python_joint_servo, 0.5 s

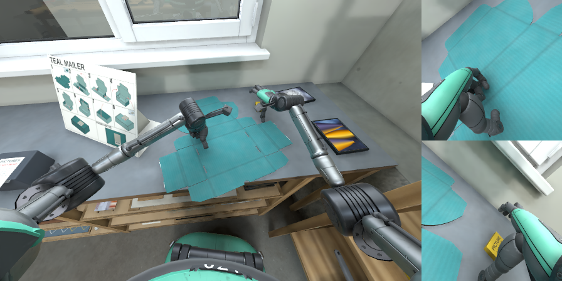R joints 47 15 -22 69 30 -42 -8, 727 -150 805, 35 9 -93, 88 32 36, 96, tips 15 -36 107, 21 130 107, 4 130 108, -13 131 105, -31 125 83. L joints 50 30 -54 105 30 -92 72, 505 76 786, -20 -16 -97, -93 -27 24, 28, tips 16 -17 107, 16 -77 108, 6 -43 74, -10 -40 66, -22 -39 60. Torso joints 211. Base. Head 6 43. Camera 152 9 1253, 61 8 -79, 10 -99 -2
right.servo_j([0.825, 0.263, -0.390, 1.198, 0.530, -0.739, -0.138])
right.gripper.move(0.096)
right.move_thumb(0.015, -0.036, 0.107)
right.move_index(0.021, 0.130, 0.107)
right.move_middle(0.004, 0.130, 0.108)
right.move_ring(-0.013, 0.131, 0.105)
right.move_little(-0.031, 0.125, 0.083)
left.servo_j([0.872, 0.531, -0.942, 1.835, 0.522, -1.599, 1.256])
left.gripper.move(0.028)
left.move_thumb(0.016, -0.017, 0.107)
left.move_index(0.016, -0.077, 0.108)
left.move_middle(0.006, -0.043, 0.074)
left.move_ring(-0.010, -0.040, 0.066)
left.move_little(-0.022, -0.039, 0.060)
torso.move(0.211)
base.move(0.000, 0.000, 0.000)
head.move(0.104, 0.743)

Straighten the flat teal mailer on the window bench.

right.servo_j([0.738, 0.265, -0.372, 1.342, 0.282, -0.828, 0.044])
right.move_thumb(0.012, -0.037, 0.105)
right.move_index(0.021, 0.130, 0.108)
left.servo_j([0.872, 0.529, -0.942, 1.829, 0.524, -1.598, 1.255])
left.gripper.move(0.030)
left.move_thumb(0.016, -0.017, 0.106)
left.move_index(0.015, -0.080, 0.109)
left.move_middle(0.006, -0.043, 0.075)
left.move_little(-0.021, -0.039, 0.060)
head.move(0.102, 0.743)
